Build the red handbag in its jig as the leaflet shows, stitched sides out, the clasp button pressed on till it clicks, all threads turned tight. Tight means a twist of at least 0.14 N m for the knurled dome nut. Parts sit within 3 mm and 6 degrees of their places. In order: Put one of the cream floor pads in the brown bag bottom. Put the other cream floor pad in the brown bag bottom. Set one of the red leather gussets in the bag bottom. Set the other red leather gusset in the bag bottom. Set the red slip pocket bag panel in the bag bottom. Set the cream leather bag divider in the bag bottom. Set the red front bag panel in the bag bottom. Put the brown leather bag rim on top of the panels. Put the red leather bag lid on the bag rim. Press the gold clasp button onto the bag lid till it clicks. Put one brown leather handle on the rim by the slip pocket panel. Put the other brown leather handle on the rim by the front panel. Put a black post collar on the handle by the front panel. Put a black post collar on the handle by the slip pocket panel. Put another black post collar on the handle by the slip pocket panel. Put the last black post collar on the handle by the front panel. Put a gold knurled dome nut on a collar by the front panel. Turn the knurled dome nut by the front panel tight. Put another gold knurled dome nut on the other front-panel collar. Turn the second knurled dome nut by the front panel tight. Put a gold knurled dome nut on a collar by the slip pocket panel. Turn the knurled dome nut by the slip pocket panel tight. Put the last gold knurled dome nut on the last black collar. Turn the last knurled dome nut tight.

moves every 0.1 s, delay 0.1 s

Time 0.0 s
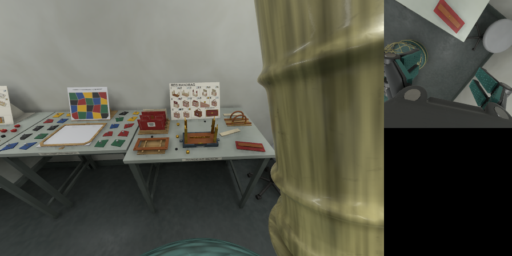C536 R611565364499600500596501526112e517464304

hold
R500497500
R500490500e500491500
R500481499e500482500
R499476499e500477499
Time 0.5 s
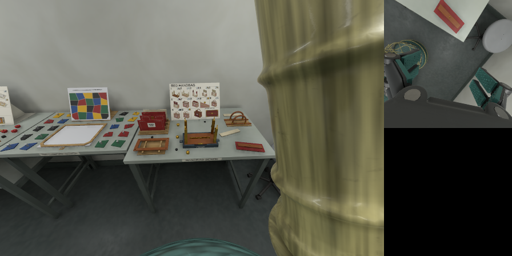C536 R611564364499600500596501526112e517465303

R499476499e500478499
R500479500e500479500
R500486500e501482502
hold
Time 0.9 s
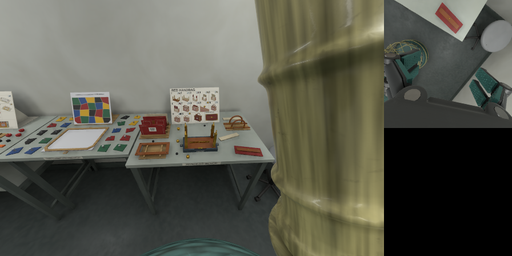C536 R611564364499600500596501526112e517465303

hold
hold
hold
hold
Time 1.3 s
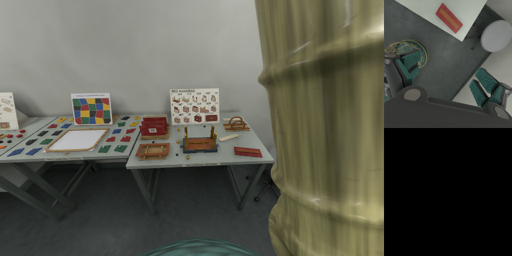C536 R611565364499600500596501526112e517464303

B502500500
B512500500
B526500500
B540500499
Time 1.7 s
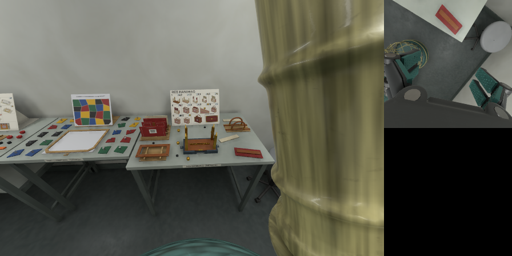C536 R611565364499600501596501526112e517464304

B549500499
B552500500
B549500500
B540500499
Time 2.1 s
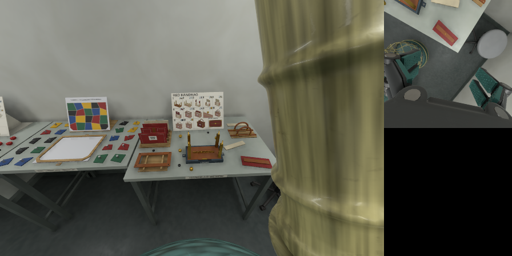C536 R611565364499600500596501526112e517464303

B527500500
hold
hold
hold
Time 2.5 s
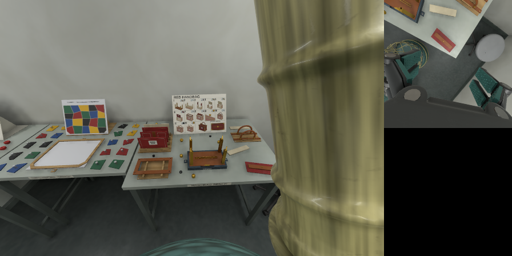C536 R611565364499600500596501526112e517464303

hold
hold
hold
hold
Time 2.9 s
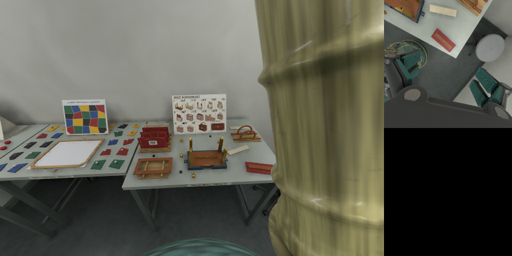C536 R611565364499600500596501526112e517464303

hold
R499501502499499500500
R498503506498497500500
R497505510497495501500
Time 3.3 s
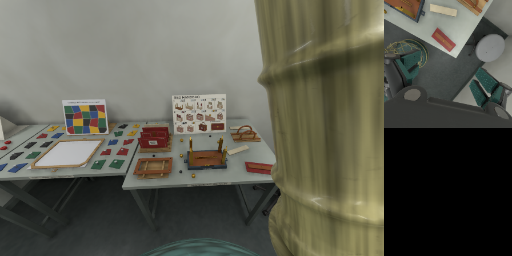C536 R610566365499600499596501528112e518464304

R495507515496493501500e510501508
R493508520495491501500e513501509
R491510524494489502500e515503513
R490513529494487502500e518505516
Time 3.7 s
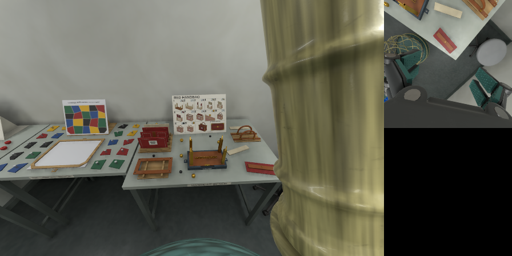C536 R608569372498600492592505538112e521465308

R488515533493485502500e521506518
R485516536493484503500e523507520
R483516539493483503500e526508522
R481517541493481503500e528509523
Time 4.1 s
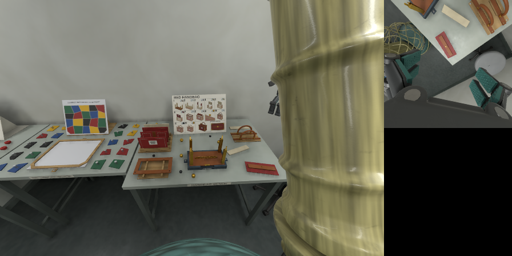C536 R602576389498598479579515560112e533469318

R479517543494480504500e530511523
R477516545495480505500e532513523
R476514546496480505500e534515523
R475511547497480505500e535517523
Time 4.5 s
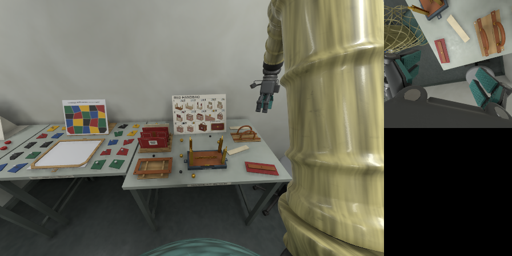C536 R593582406500595470559524577112e542473326

R476508547498481505500e536518522
R478504547500482505500e537519521
R481502545502483505500e537520519
R485500541503484504500e537521516
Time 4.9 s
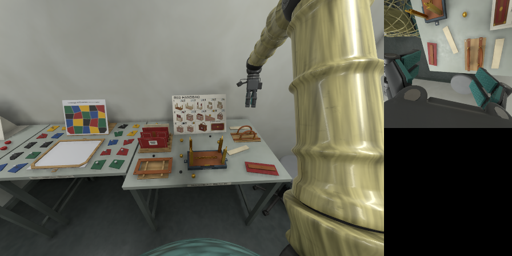C536 R583585427502595467533530590112e557482337

R489500537504486504500e537521514
R493499535505487504500e537521512
R497498533506488503500e536521510
R501495531507490503500e535520508
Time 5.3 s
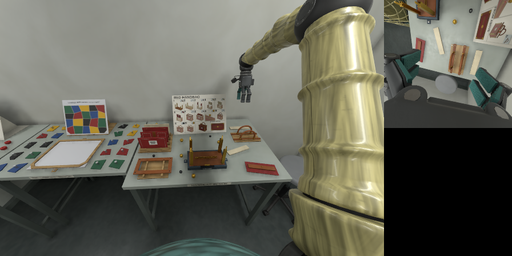C536 R579585445504597474509525596112e576493345

R505492529508492503500e533519506
R509490527508493502500e532519504
R512489524508495502500e530519503
R515488522508496502500e527517502
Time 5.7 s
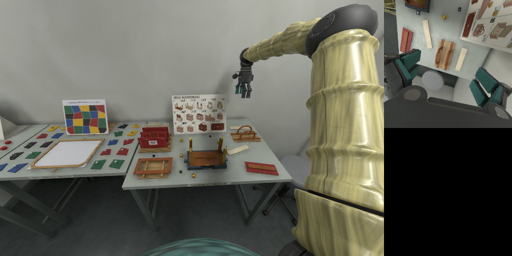C536 R582582456503599484498516599112e587500348

R517488519507497502500e525515501
R518488516507498501500e522513501
R518490514506499501500e520513500
R516491511505500501500e517512499
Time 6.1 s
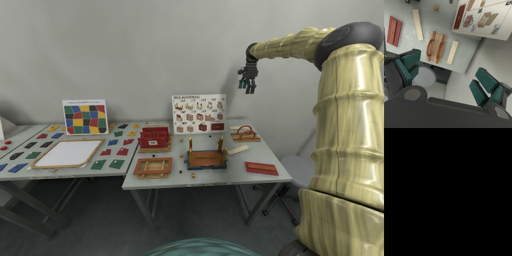C536 R590577464501600494494506600112e597507348

R515492508504500501500e514509499
R512494506503500500500e510508499
R508495504503500500500e507504499
R504497502e504502499
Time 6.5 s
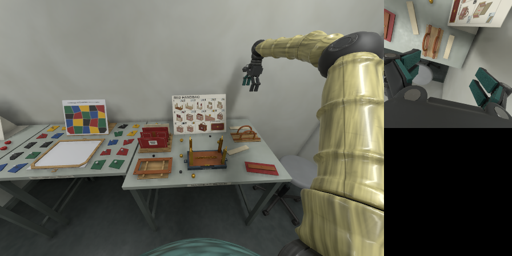C536 R596574468500600499494501600112e603512349

hold
hold
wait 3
R498499499
hold
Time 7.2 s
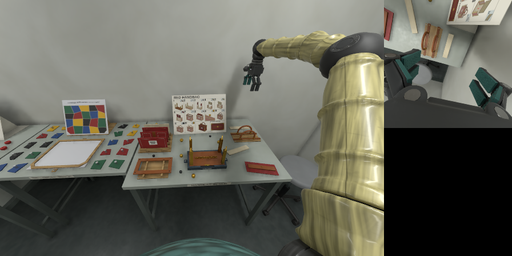C536 R597573468500600500494500600112e604512348

hold
hold
R498509500500500500460
R498520499500500500460
R498530499500500500460
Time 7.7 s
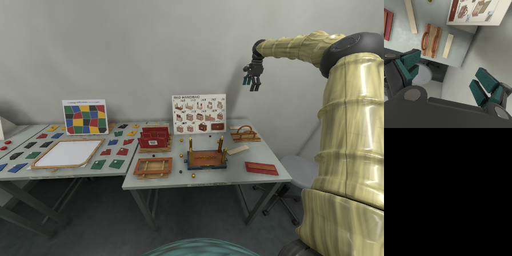C536 R596575469500600500494500600112e604513348

R498533499500500500460
R498528499500500500476
R498521499
R498525499
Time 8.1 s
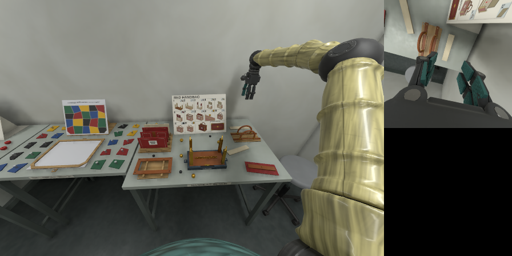C536 R596588468500600500494500600053e606516349

R499535499
R499546499e508517505
R499553499
R499555499
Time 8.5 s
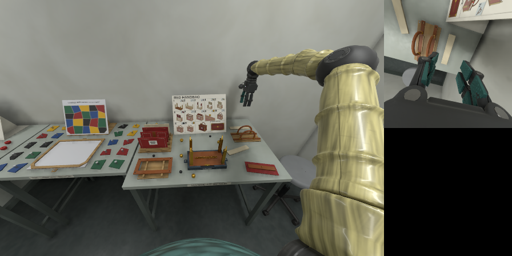C536 R595603468500600500494500600052e608520351

R498553499
R498553499
R499553499
R500549499
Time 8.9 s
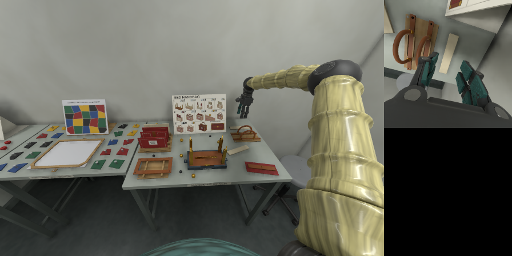C536 R595627468500600499494501600052e608529355

R500541499e502521507
R500527499
R499515500
R499505500
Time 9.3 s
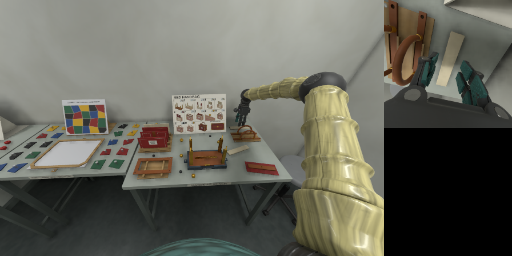C536 R595645468500600499494501600052e608538359

R499500499
hold
hold
R500509501
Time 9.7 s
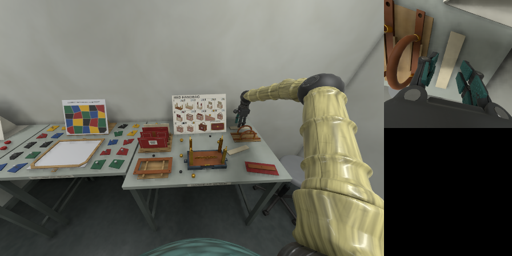C536 R595647468500600500494500600052e608539359

R500518502500499500500
R500518502
R500512501
R500505499
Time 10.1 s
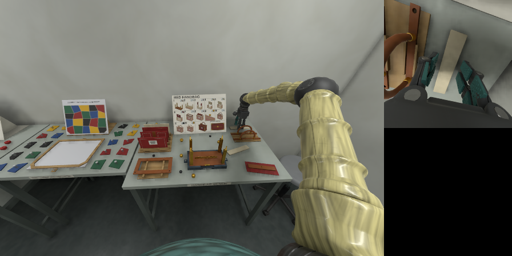C536 R595653468500600499493501600052e607542361

hold
hold
hold
R499499500501500500460
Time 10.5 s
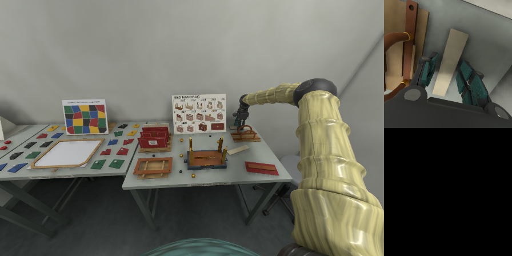C536 R595654469500600500493500600052e607543361

R499499500501500500460
R499499499500500500460
R499500499500500500490
R500498500500500500490
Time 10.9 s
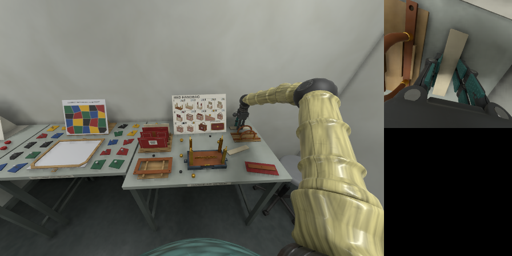C536 R595654469500600500493500600035e607543361

R500489500500500500490
R499478500
R499464499
R498453498
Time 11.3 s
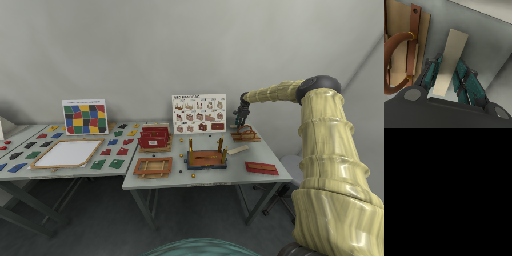C536 R595648469500600501493499600035e607541360

R495448495e504474489
R490449490e505472486
R481455481e505468483
R473463473e504466481
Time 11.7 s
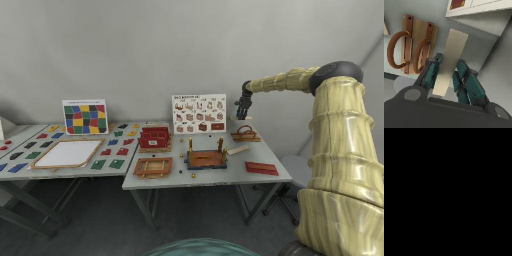C536 R592627466500600501493499600035e609529354

R467472467e504467480
R464479464e503470480
R463483463e501472481
R463483462e499473481
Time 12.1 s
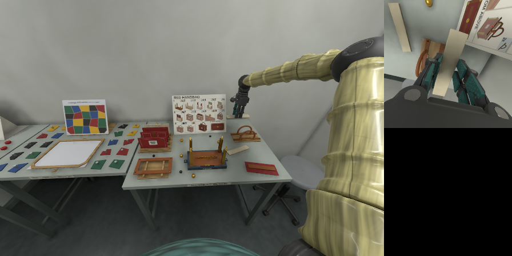C536 R577615449500600501493499600035e612511343

R462482462e498474482
R462482462e497476483
R463482462
R463483463
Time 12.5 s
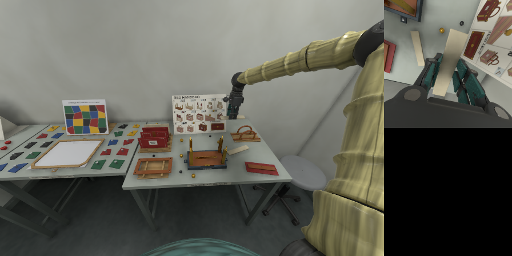C536 R561607433501600501493499600035e610500335

R462483463
R462482462
R462482462e493481484
R463483462
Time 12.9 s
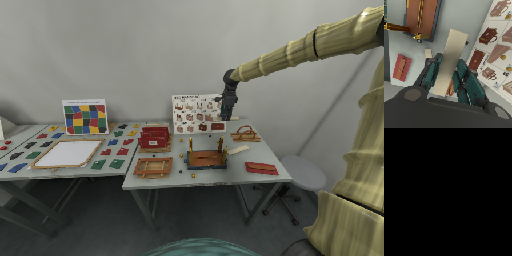C536 R546600417501600501493499600035e607489327

R463483463
R462483463499500501500
R462483462
R463486463
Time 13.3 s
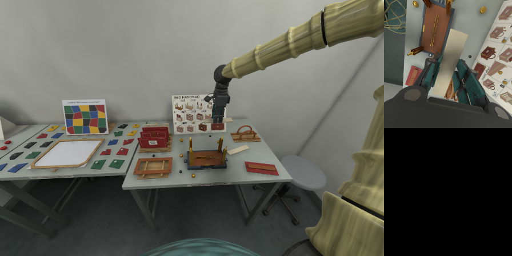C536 R530593401500600501493499600035e601480320

R467497467e487488493
R472511473
R482529483
R490543491
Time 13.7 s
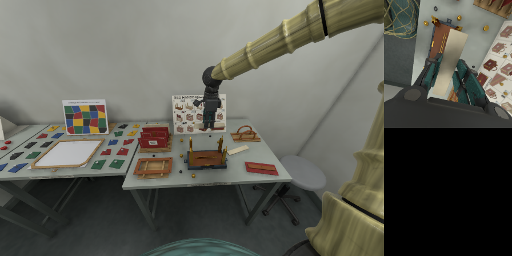C536 R519597389501600501493499600035e594477319

R496546496
R499540499
R500527499e495509514
R499515499
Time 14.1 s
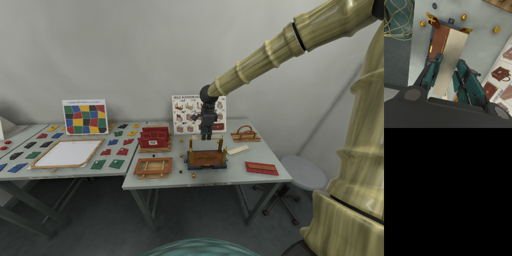C536 R518614388500600500493500600035e589481327

R500506500
hold
hold
hold
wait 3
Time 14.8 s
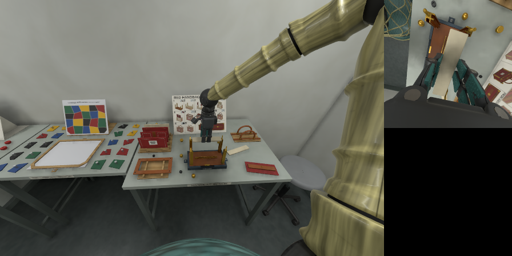C536 R518616388500600500493500600035e589481328

R500500500
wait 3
R500504501500501500500
R501508503499501501500
R501509503
R501508502500501500500
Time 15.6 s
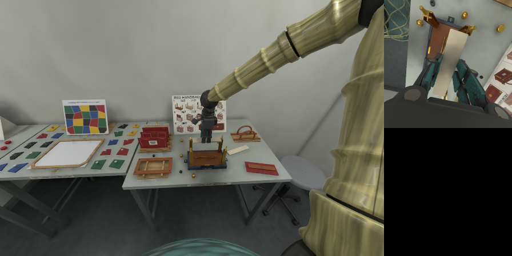C536 R518618389499600499494501600035e589483330

R500508500
R499510499500500500500
R499520499
R500530499
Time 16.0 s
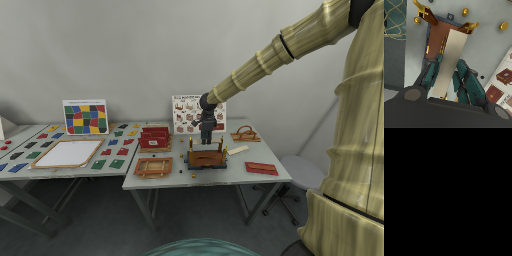C536 R518621390501600500494500600035e586483332

R500537500
R500539500e490517521
R499536499e487516520
R499531499
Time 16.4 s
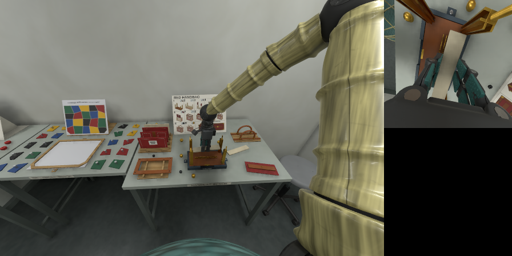C536 R518639389499600499495501600035e581491341

R500522500
R500514500
R500509499
R500508499
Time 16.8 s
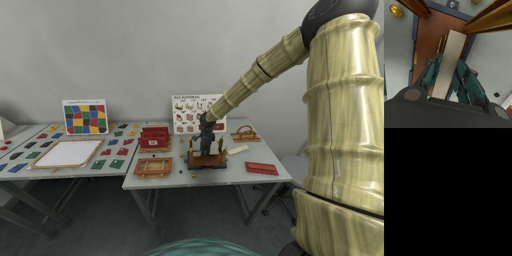C536 R518646389499600499495501600035e578494345

hold
hold
hold
hold
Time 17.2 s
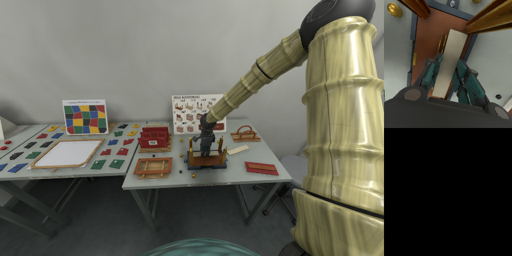C536 R518647389498600499495501600035e578495346

R500502500500500498510
R500502500500500498506
hold
hold
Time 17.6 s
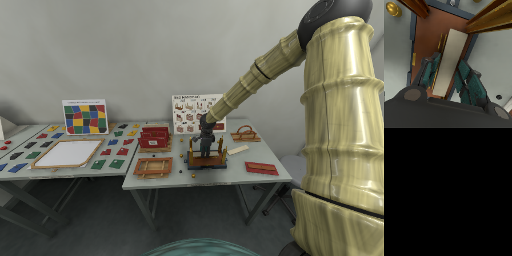C536 R518648389499600499495501600041e577494346

hold
hold
R500494500
R500484499500499500500
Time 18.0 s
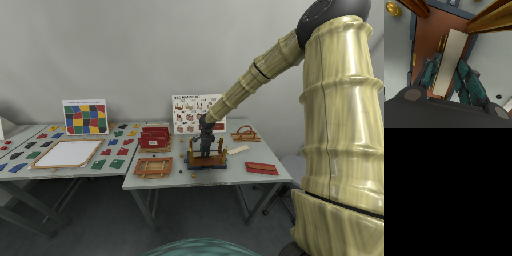C536 R518647389500600499495501600041e577494345

R500471499500498500500
R501458500500497500500
R505450502500496500500e531485474
R510448503500495500500
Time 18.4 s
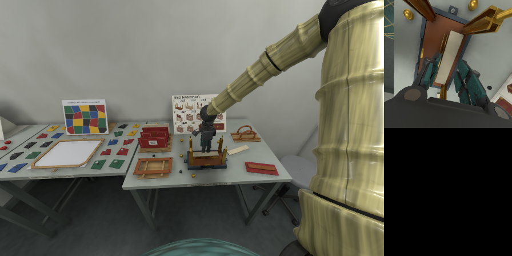C536 R519630390500600500490500600041e586488337

R519451504500495500500
R528455507500494500500
R537466509499494500500
R545481511499494500500e543510482
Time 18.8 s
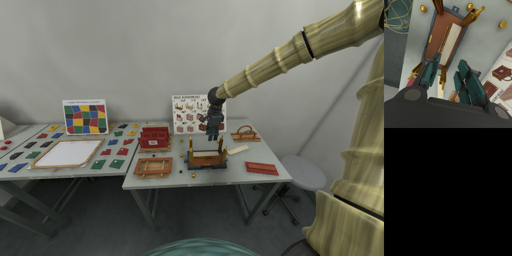C536 R529613392499600500483500598041e598484327

R544495511500495499500e537513488
R536502509500497499500e525511493
R527505506500498499500
R521506505500498499500
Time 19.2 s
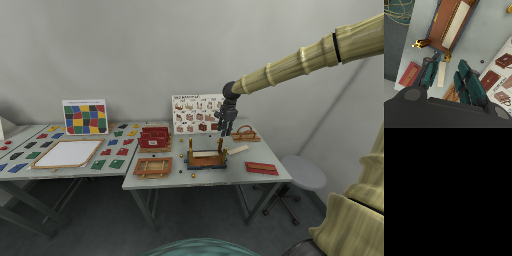C536 R545610396499600499477500597041e613489320

R526510506500498499500
R536516508500497499500
R541524510500496500500e525521500
R540532510500495500500e525525504
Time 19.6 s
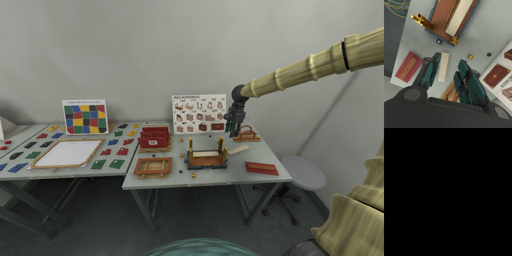C536 R559616399499600499473500596041e621493319

R536540508500495499500e518525508
R528545507500495499500e511524513
R518546504500495499500e506523516
R510543502501496499500
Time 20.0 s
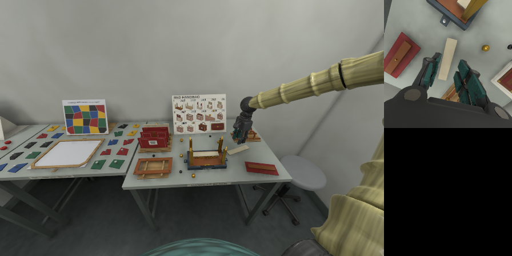C536 R573636403499600498464501593041e630507325

R505535500501497500500
R501521500
R500510500
hold
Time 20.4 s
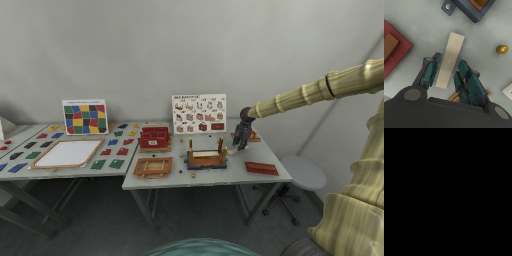C536 R575647403499600499462501592041e629511329

hold
hold
hold
R499509501500499499511
R500518503
